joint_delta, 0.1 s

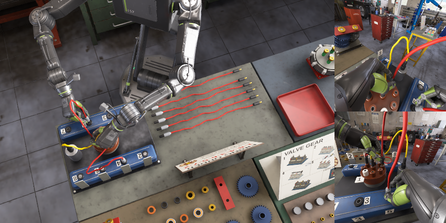R joints 73 39 -82 83 80 -29 40, 615 -74 103, 0 60 -80, 97 19 14, 4, tips 15 33 124, 16 59 126, 7 45 62, -10 43 55, -22 42 51. L joints 69 14 -51 56 64 -52 47, 702 16 161, 0 -68 -73, -100 -6 5, 2, tips 15 -35 124, 16 -58 126, 7 -45 63, -10 -43 56, -22 -42 51. Torso joints 441. Base. Camera 1010 454 1458, -37 -13 -92, -34 94 0

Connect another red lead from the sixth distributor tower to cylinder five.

R493493500489502506491496t500516495i503485494m500500500r500500500l501499501 L494500500498501502501498t504468485i506531484m500500501r500500500l500500500 B500500500
